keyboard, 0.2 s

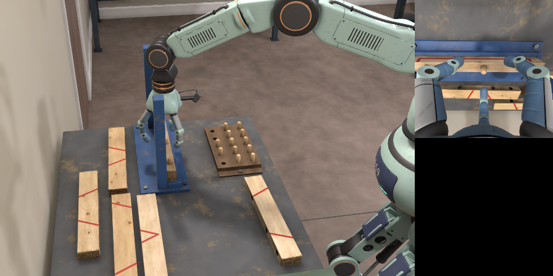R -107 790 1188, 0 100 0, -33 0 -95, 82, tips 0 -49 147, 43 24 146, -42 25 147. Base. Camera 876, 1 56 83, 100 -1 0

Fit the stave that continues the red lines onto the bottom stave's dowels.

> a2 r30 s8 q4
